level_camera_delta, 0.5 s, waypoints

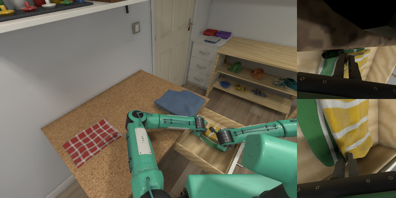R 460 847 505, 43 84 33, 59 -54 60, 9. L 332 855 624, 35 84 41, 55 -54 63, 10. Base. Camera 1555, -3 66 75, 100 4 0

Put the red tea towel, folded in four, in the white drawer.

R505493506500500499523 L505493505500499499522 B500500500
